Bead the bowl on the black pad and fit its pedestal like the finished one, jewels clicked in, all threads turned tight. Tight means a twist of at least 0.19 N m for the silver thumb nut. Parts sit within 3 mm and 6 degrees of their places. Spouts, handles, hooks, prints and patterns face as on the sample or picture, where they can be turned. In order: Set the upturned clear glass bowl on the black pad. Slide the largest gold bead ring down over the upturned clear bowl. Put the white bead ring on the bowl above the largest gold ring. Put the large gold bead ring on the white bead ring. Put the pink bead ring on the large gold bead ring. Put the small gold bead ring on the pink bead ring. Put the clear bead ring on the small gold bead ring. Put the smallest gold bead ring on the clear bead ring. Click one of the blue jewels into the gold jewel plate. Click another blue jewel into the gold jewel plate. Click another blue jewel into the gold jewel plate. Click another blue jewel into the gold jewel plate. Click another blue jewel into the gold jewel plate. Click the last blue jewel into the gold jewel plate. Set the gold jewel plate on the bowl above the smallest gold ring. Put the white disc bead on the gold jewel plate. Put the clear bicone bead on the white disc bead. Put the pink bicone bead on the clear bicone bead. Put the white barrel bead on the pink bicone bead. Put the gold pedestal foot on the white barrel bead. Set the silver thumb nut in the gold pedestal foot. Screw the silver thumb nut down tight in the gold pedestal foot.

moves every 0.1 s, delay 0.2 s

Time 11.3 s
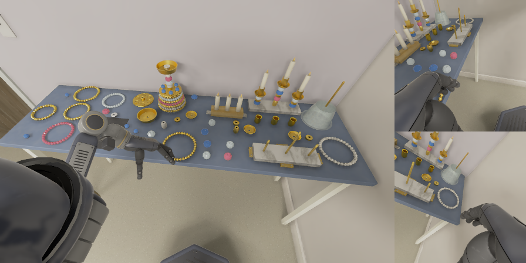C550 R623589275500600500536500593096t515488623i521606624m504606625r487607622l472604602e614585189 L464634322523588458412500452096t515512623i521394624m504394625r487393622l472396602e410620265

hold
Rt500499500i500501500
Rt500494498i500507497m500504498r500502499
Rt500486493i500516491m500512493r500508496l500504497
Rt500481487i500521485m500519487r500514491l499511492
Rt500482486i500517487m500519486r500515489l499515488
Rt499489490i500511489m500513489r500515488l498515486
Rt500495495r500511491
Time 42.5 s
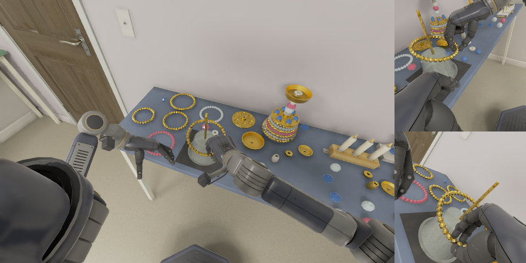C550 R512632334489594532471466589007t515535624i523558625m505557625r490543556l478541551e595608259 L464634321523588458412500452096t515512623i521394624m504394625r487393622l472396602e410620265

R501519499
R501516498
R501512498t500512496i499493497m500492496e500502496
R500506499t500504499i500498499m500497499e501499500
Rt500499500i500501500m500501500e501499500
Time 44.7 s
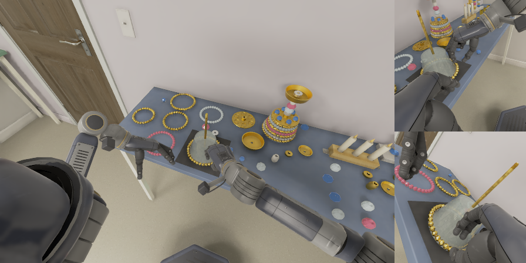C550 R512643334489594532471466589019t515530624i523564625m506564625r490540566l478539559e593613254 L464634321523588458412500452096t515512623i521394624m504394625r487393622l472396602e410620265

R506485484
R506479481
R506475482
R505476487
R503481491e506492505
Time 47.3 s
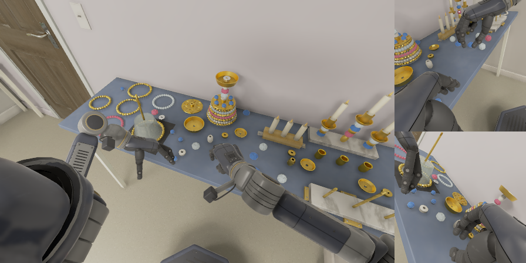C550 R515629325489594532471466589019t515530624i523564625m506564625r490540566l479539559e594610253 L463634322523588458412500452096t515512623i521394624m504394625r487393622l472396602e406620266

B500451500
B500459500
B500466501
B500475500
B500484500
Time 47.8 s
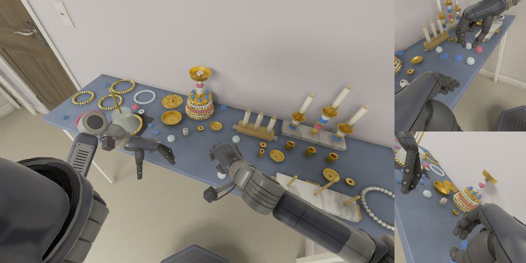C550 R515629325489594532471466589019t515530624i523564625m506564625r490540566l479539559e595610253 L463633322523588458412500452096t515512623i521394624m504394625r487393622l472396602e407620266

B500493500
hold
hold
hold
hold
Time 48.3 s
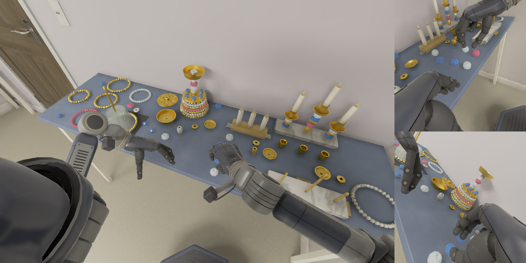C550 R515629324489594532471466589019t515530624i523564625m506564625r490540566l479539559e598610252 L463634322523588458412500452096t515512623i521394624m504394625r487393622l472396602e410620265

hold
R513501492499503500500t500498500i500503500m500502500
R525502486498506500500
R535503480497509501500e516500467
R542503477497510501500e519496460
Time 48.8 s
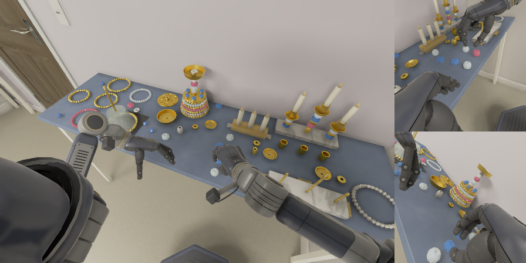C550 R519630322490594532473467591021t514529624i523565625m506565625r490540566l479539559e599610250 L464634321523588458412500452096t515512623i521394624m504394625r487393622l472396602e410620265

R545504476496511501500e520493457
R545504475496511501500
R545504475496511500500
R545504476496511500500
R545504476495511500500
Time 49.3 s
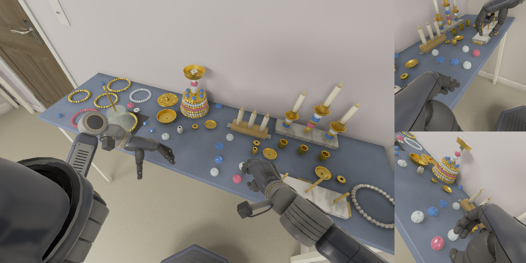C550 R542632310494596527493472596024t514528624i523567625m506566625r490540566l479539559e608608227 L464634322523588458412500452096t515512623i521394624m504394625r487393622l472396602e410620265

R545504476495511501500e510474455
R545504476496511501500e506471454
R545504476496511500500e502471455
R544504476496511500500e499470459
R544504476496511501500e495470462
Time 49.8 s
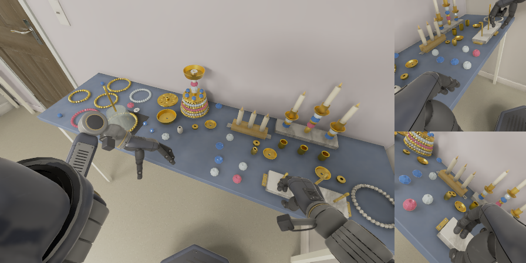C550 R567635296498598520514480597024t514528624i523567625m506566625r490540566l479539559e613595200 L464634322523588458412500452096t515512623i521394624m504394625r487393622l472396602e410620265

R545504478496511501500e494470467
R547505481496511500500
R548506485496511500500
R549506489496511501500
R550506495496512501500
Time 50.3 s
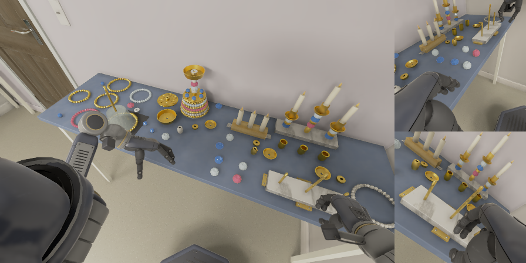C550 R593637285500599513535488593024t514528624i523567625m506566625r490540566l479539559e611579181 L464634322523588458412500452096t515512623i521394624m504394625r487393622l472396602e410620265

R550507499496512500500e509486509
R549508503496511500500
R549508505496511501500
R549507505497511501500
R546507504497510500500
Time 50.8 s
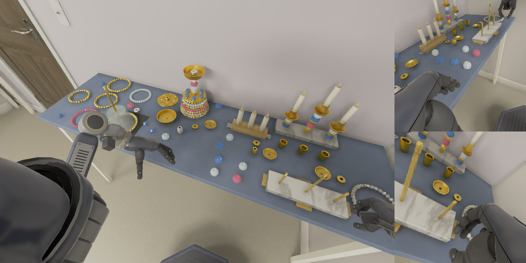C550 R621642283500600505555496584024t514528624i523567625m506566625r490540566l479539559e614569182 L464634322523588458412500452096t515512623i521394624m504394625r487393622l472396602e410620265

R537506503497508499500e509496517
R526503502498506499500
R513501501
R503500500500501500500
hold
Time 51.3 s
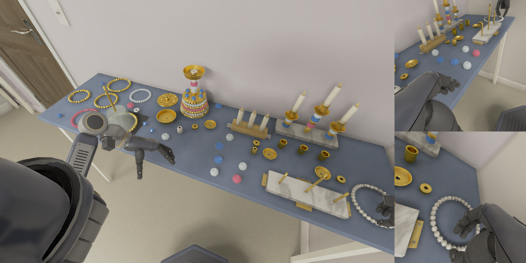C550 R641645285500600500567500574024t514528624i523567625m506566625r490540566l479539559e619567191 L463634322523588458412500452096t515512623i521394624m504394625r487393622l472396602e409620265

hold
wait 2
R498499499
hold
hold
R499500499
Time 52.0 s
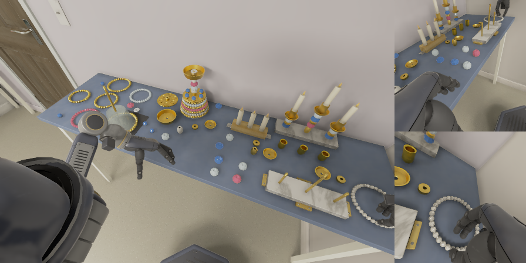C550 R641645285500600500567500574024t514528624i523567625m506566625r490540566l479539559e619567191 L463634322523588458412500452096t515512623i521394624m504394625r487393622l472396602e410620265

hold
R499501499
R499508500
R498516500
R498518500
R499516499
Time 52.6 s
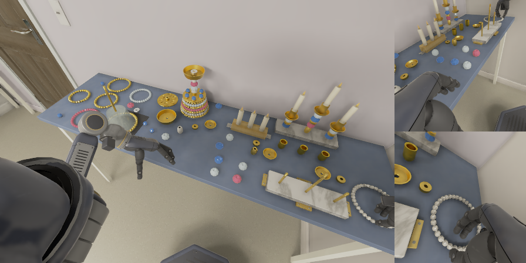C550 R641648285500600500567500574024t514528624i523567625m506566625r490540566l479539559e619569191 L464634322523588458412500452096t515512623i521394624m504394625r487393622l472396602e410620265

R499509499
R499502499
Rt501500500
Rt501505500i500497500m500496500
Ri500496500m500495500
R500500500t501505500m500495500
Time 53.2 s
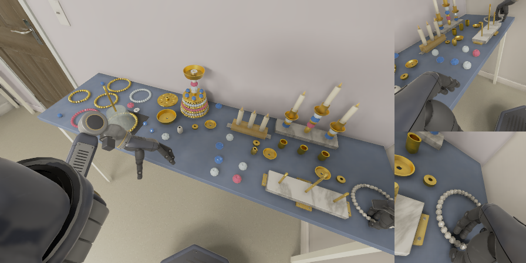C550 R641654285500600500567500574024t514528624i523567625m506566625r490540566l479539559e618574192 L464634322523588458412500452096t515512623i521394624m504394625r487393622l472396602e410620265

Rt500505500i500496500m500495500
Rt500505500i500496500m500495500
Rt500505500i500496500m500495500
Ri500496500m500499500
R500501499t500501499i500496500
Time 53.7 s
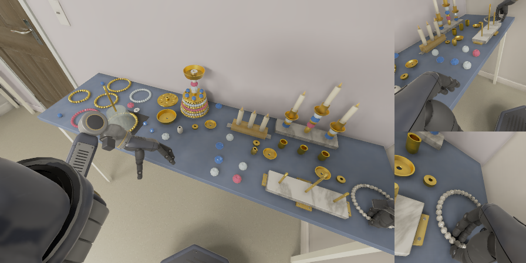C550 R641653285500600500567500574013t515532625i523562625m506560625r490540566l479539559e618574192 L464634322523588458412500452096t515512623i521394624m504394625r487393622l472396602e410620265

Ri500495500
Rt501508498i500499499m500496498
Rt501515496i499497498m499493497r500500498l500500498
Rt502522493i499494497m499491496r500500497l501500497
R500500499t502521493i498492497m499490496
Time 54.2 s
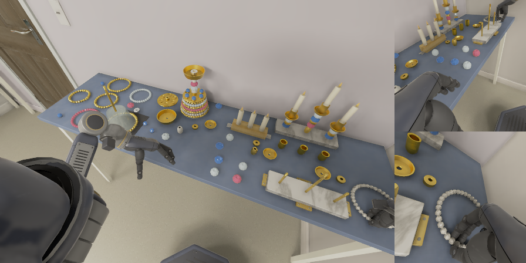C550 R641653285500600500567500574010t515533625i524557626m507558625r490540566l479539559e618574192 L464634322523588458412500452096t515512623i521394624m504394625r487393622l472396602e410620265

R500495500r500500497l501501497
R500489500r500500497
R499482499i499491497l500500498e502485498
R499479499r500500497l500500498
R499480499
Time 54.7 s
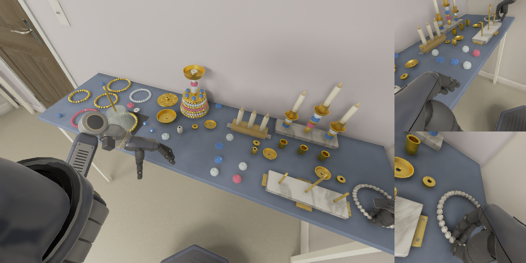C550 R641651285500600500567500574007t515536625i523558625m506558626r490540561l479540555e618573192 L463634322523588458412500452096t515512623i521394624m504394625r487393622l472396602e409620265

R499483499t501518493r500501497l500501498
R500490499
R500497500
R500499500m499489494r499501499l500501499
hold
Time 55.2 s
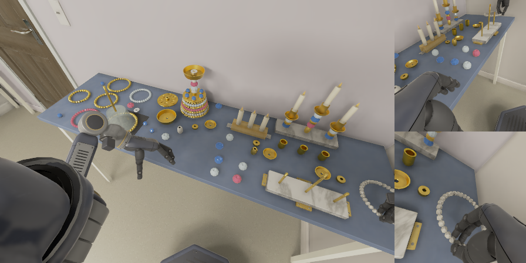C550 R641643285500600500567500574007t515536624i524558625m506558626r490541558l479541552e619566191 L463634322523588458412500452096t515512623i521394624m504394625r487393622l472396602e410620265

R499497499
R499488499m500489495r500501499
R499478499e501482500
R500468499
R500461500
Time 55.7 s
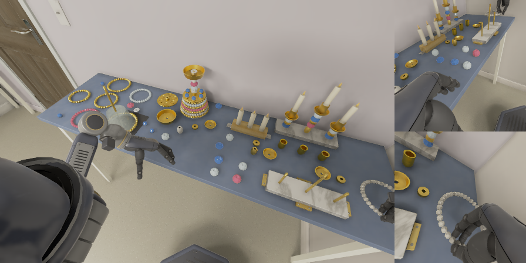C550 R641640285500600500567500574007t515536624i523558625m506558625r490542557l478542551e619564190 L463634322523588458412500452096t515512623i521394624m504394625r487393622l472396602e409620265

R500457500
R499457499e496472498
R500458499e495472498
R500462499e495477499
R499470499e495482497
